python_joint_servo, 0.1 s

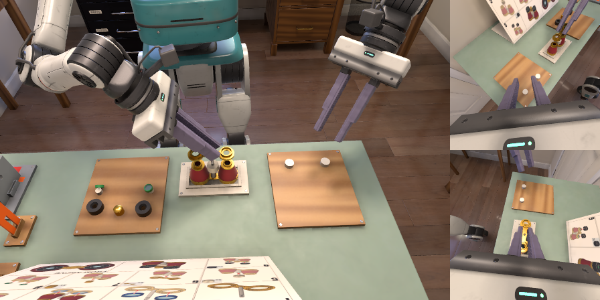R joints 50 16 -41 91 -112 88 -33, 500 28 103, 5 60 -80, 100 -9 0, 14. L joints 72 77 -77 113 -86 50 -17, 496 265 117, 41 -46 -79, -74 -67 0, 34. Torso joints 340. Base. Camera 890 24 559, -64 5 -76, 11 99 -3
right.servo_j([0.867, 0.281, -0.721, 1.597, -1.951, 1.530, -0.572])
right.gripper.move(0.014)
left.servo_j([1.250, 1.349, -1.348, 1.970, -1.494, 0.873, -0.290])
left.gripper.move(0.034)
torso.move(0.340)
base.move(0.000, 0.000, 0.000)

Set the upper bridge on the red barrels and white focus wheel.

right.servo_j([0.862, 0.279, -0.723, 1.592, -1.954, 1.522, -0.578])
right.gripper.move(0.000)
left.servo_j([1.249, 1.349, -1.348, 1.970, -1.493, 0.872, -0.291])
